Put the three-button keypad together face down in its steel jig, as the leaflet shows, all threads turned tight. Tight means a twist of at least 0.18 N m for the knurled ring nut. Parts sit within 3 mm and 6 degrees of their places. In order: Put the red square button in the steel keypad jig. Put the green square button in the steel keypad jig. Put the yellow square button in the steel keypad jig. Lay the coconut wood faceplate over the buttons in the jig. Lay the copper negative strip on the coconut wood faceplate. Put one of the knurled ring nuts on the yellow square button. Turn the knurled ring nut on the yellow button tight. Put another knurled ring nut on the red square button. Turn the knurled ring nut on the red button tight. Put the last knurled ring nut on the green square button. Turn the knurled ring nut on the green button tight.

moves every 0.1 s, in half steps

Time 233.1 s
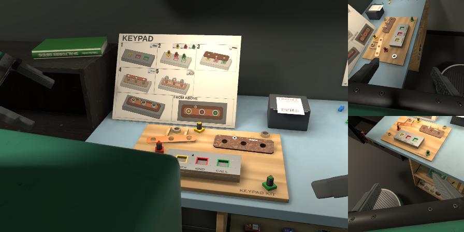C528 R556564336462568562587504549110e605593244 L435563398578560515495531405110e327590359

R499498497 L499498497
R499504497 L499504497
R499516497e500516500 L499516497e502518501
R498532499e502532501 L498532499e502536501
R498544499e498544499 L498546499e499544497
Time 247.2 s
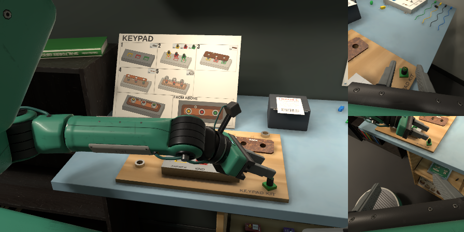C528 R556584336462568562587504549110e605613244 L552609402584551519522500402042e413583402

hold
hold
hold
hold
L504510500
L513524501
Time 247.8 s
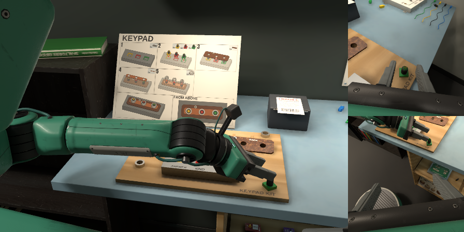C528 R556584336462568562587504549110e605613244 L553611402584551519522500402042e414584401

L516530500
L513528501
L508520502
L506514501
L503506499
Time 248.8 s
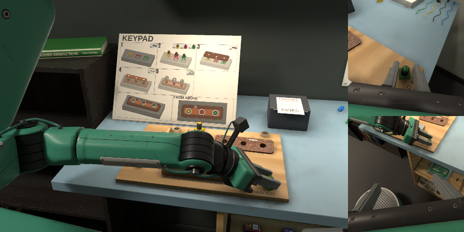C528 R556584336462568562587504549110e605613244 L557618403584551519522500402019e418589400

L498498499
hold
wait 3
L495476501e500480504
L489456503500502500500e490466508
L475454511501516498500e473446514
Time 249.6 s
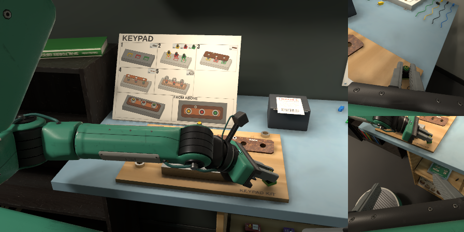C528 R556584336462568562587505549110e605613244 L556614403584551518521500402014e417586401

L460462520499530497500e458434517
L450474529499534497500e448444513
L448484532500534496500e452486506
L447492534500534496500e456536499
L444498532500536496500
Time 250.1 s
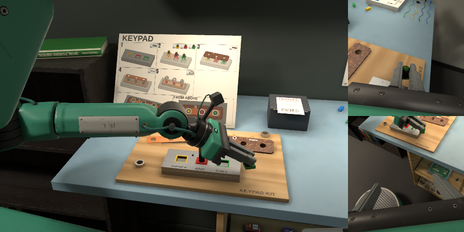C528 R556584336462568562587504549110e605613244 L544608411587549494492501400014e404579403

L444500532500538496500
L445502530500536496500
L456504523500528496500
L467506516499520497500
L481506508
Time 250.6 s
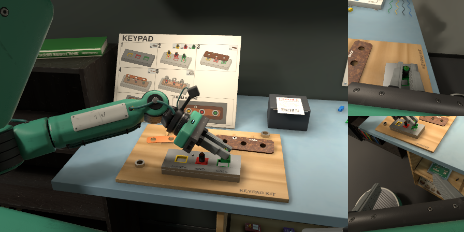C528 R556584336462568562587504549110e605613244 L532610418583546469465501406014e400592401

hold
hold
hold
L498502499
L498508499
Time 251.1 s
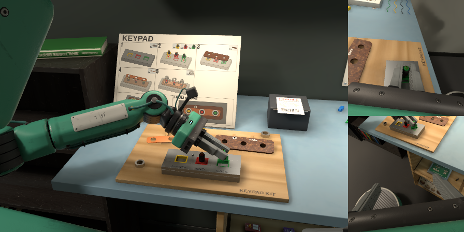C528 R556584336462568562587504549110e605613244 L531611419583546469464501407014e400593401

L498512499
L498512499
L498508499503500499500
L498508499
hold
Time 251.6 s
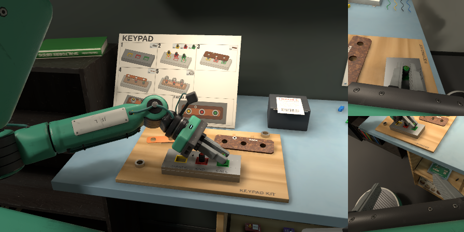C528 R556584336462568562587504549110e605613244 L531614419583547469464502407014e400594400

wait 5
L499496497
hold
hold
L499498497
L499500497
L499502497
L501502498498500499516
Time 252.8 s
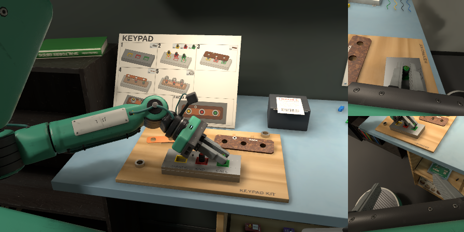C528 R556584336462568562587504549110e605613244 L531614419583547469464502407014e400594400

hold
L501500498500500500500
hold
hold
L496498500
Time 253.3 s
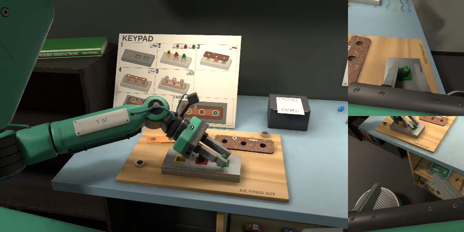C528 R556584336462568562587504549110e605613244 L532614419583546469464502407030e400595400

hold
hold
hold
L497476498
L496454502500500500512
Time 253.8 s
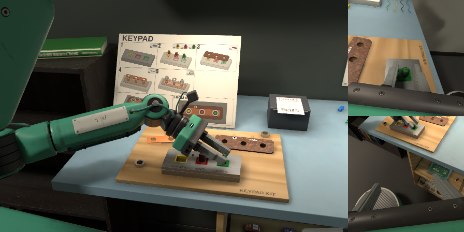C528 R556584336462568562587504549110e605613244 L532611419583546469464502407030e400594400

L490444524500494500500
L480448549502488501500
L474464571501484503500
L470480582499482502500
L469494587499480502500
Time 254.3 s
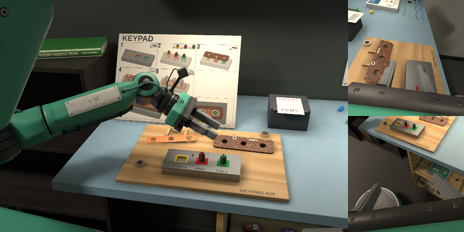C528 R556584336462568562587504549110e605613244 L526602436585548479476501403042e398587402

L469496587502480501500
L470498589502480501500
L468498588501480503500
L469502587501480503500
L471506583501480503500
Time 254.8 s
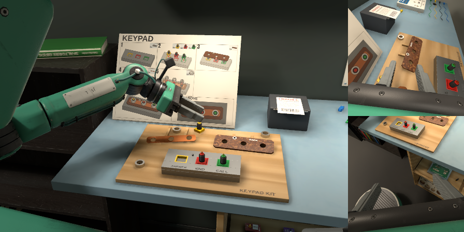C528 R556584336462568562587504549110e605613244 L518603460587550495494501400042e399584402

L475516569501482503500
L480526553500484500500
L488530532500488500500
L492526514
L496514502502498501500
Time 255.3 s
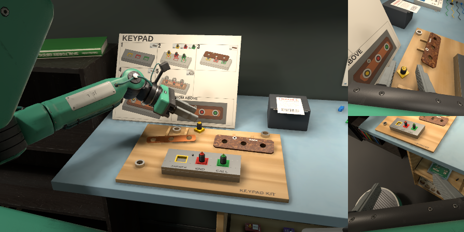C528 R556584336462568562587504549110e605613244 L515609470586550504504501400042e401586402

hold
L499498497500498500500
hold
L497498498
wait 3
L497498498
hold
hold
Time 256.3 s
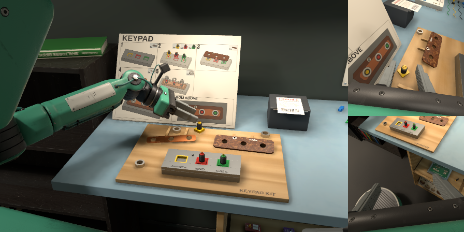C528 R556584336462568562587504549110e605613244 L515610470586550505505501400042e401586402

hold
L505512499
L514526499
L519530500
L516526500
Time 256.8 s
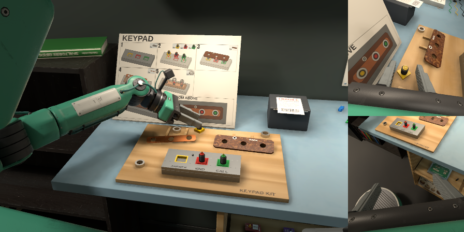C528 R556584336462568562587504549110e605613244 L518615471586551505505501400042e404588402

L510518499
L505512499
L500506500
L499502497
L499500497
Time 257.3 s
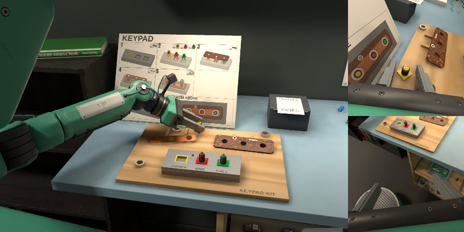C528 R556584336462568562587504549110e605613244 L520618471586550505505501400042e407590401

hold
hold
L497496498500500500460
L497496498500500500460
L498496499500500500466
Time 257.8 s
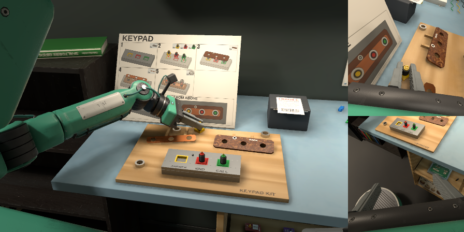C528 R556584336462568562587504549110e605613244 L520618471586551505505501400014e407590401

L498498499
hold
hold
L496478495
L494458490
L486450468500490500500
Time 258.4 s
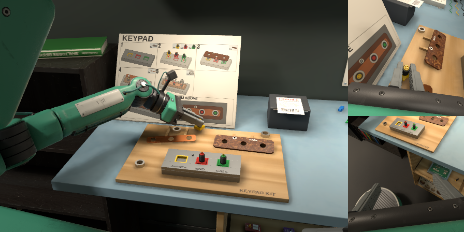C528 R556584336462568562587505549110e605613244 L520614470586551505505501400014e406588401

L477456444500478500500e407462507
L471472424500472500500
L469486416500472500500
L473496421500474500500
L475498429498478499500
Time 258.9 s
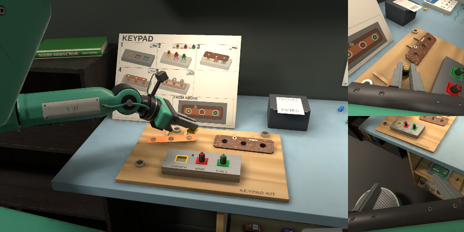C528 R556584336462568562587504549110e604613244 L513608452583550526529502404014e382572402

Re503496499 L476500430498478499500e464474495
L474502426497476501500
L474500426498476499500
L474500434501476498500
L478502443501480498500
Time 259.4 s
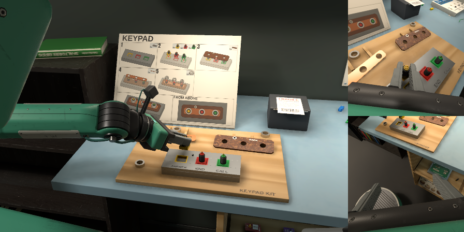C528 R556584336462568562587504549110e605613244 L507609432576550542548500412014e373576400

L484506460500486500500
L491508476500492500500e501514498
L495506485500496500500e504502500
Le500502500
hold
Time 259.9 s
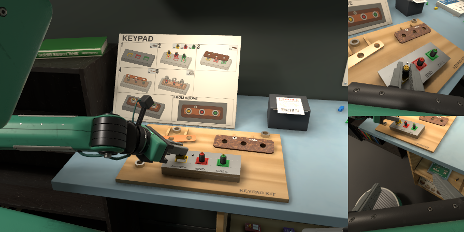C528 R556584336462568562587504549110e605613244 L505610426572550547555500416014e372580399

hold
hold
hold
L498502499
L498508499
L498512499
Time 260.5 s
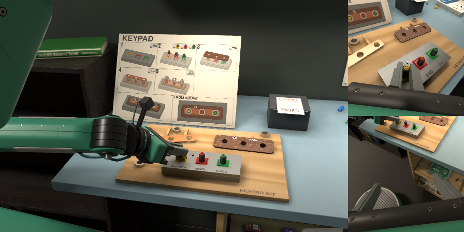C528 R556584336462568562587504549110e605613244 L505612426572550547554500416014e372581399

L498512499
L498510499
L498508499
hold
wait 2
L497500498
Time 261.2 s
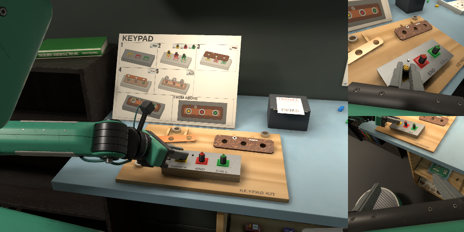C528 R556584336462568562587504549110e605613244 L505614426572550547554500416014e372583399

L497502498
hold
L498502499500500500516
hold
L498500499
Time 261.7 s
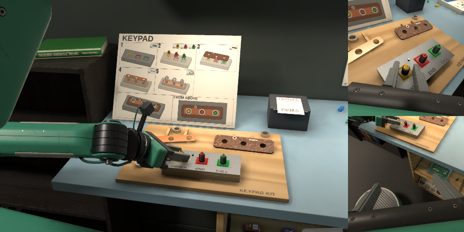C528 R556584336462568562587504549110e605613244 L505615426572550547555500416030e372584399

hold
hold
hold
L502478501500502500500
L511460504502506501527e511460509
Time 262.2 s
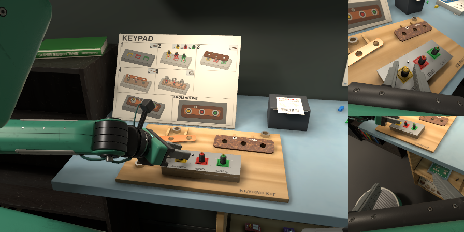C528 R556584336462568562587504549110e605613244 L505612427573550547554500416030e372583399

L530458513503518502500e521448512
L549468520505530503500e536442514
L559480526507534504500
L563488528508534502500
L556494527507532500500
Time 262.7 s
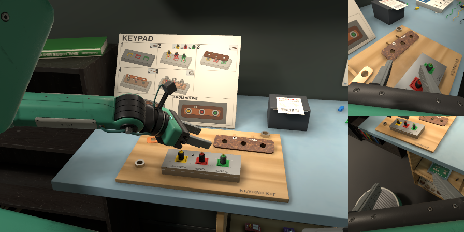C528 R556584336462568562587504549110e605613244 L520606433582550528528507404057e382567402

L552494526507530500500e559472507
Re499498497 L552496526509530501500e557516506
L556498524509532501500e562558505
L557498525507534500500
L559498526507534500500
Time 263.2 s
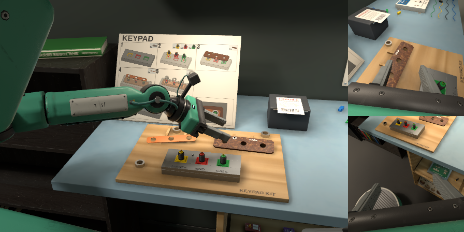C528 R556584336462568562587504549110e605613244 L536606441587550507500514401057e399573404

L562502525510534499500
L560506524508532498500
L549510520507528497500
L530516513507520497500
L513514505505510499500
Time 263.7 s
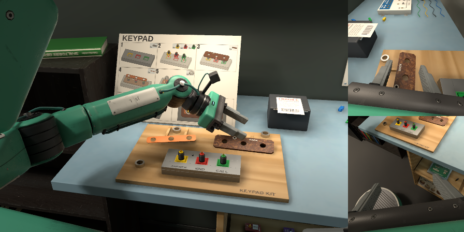C528 R556584336462568562587505549110e605612244 L549609447587549488476520405057e424584399

hold
L498498499
hold
hold
hold
L497514498
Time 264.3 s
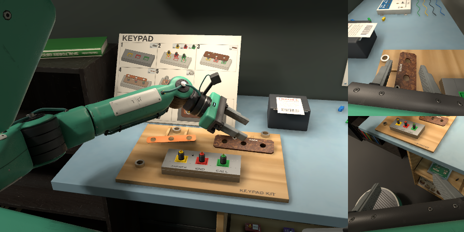C528 R556584336462568562587504549110e605613244 L549610447586549488475521405057e425585399

L496530500
L497536501
L498530499
L498524496
L497514498
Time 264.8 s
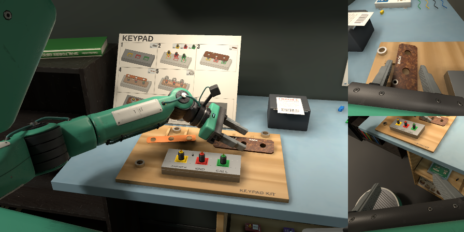C528 R556584336462568562587504549110e605613244 L549618447586549488475521405057e426590398

L498508499
hold
hold
L498498496500500500460
L498498496500500500460
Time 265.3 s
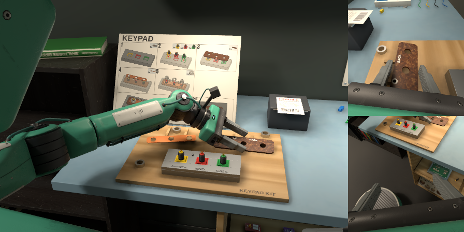C528 R556584336462568562587504549110e605613244 L549619447586549488475520405051e427590397

L497498498500500500460
L498498499500500500490
L498498499500500500490
L498498499500500500490
hold
hold
L497498498
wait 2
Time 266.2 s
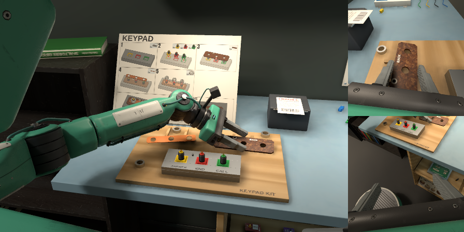C528 R556584336462568562587505549110e605612244 L549619447586549488475520405051e427590397

L497478498
L495458497
L487438490498500499500
L476434481496498500500
L454450468492498502500
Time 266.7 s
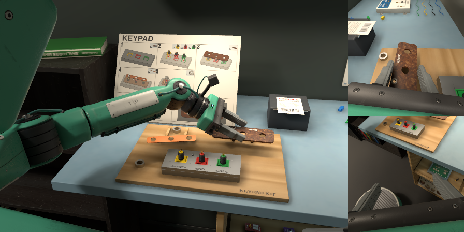C528 R556584336462568562587505549110e605613244 L547609445586549488476519405051e421585400

L437470453489498503500
L430486446487498502500
L429494444487500502500
L431498445489500503500
L432500446489498503500e426494500
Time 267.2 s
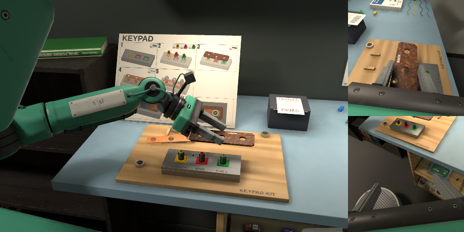C528 R556584336462568562587505549110e605613244 L529605432586550485478509403051e397583403

L440502452489500503500e437494497
L449504460490500501500
L464508471492500502500
L476508481
L487506490
